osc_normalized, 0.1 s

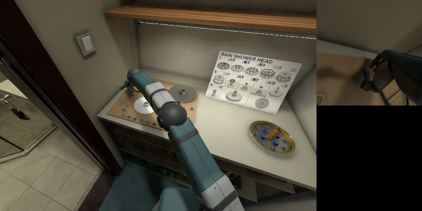R 620 545 19, 1 1 -100, 73 68 2, 14, tips 17 27 106, 17 67 108, 6 44 74. Base. Camera 19 193 581, 68 17 -72, 24 -97 0

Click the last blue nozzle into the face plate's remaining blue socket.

[-0.004, 0.001, -0.004, 0.000, 0.000, 0.000, 0.72, 0.000, 0.000, 0.000, 0.000, 0.000, 0.000, 0.000, 0.000, 0.000, 0.000, 0.000, 0.000]
